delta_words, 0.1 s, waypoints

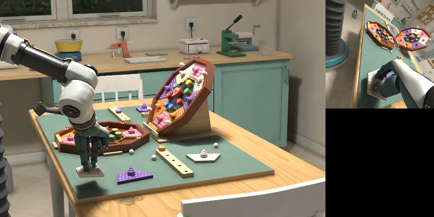R -205 473 1350, 1 100 0, 17 0 99, 13, tips 15 32 125, 24 59 126, 6 61 125, -10 40 62, -21 39 56. Base. Camera 1331, 0 24 97, 100 2 0

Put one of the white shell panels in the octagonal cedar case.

R right 9 up 16 away 55 tipaway 0 close 13t501513497i498491497m500494498r500500498l500501497 B500500499
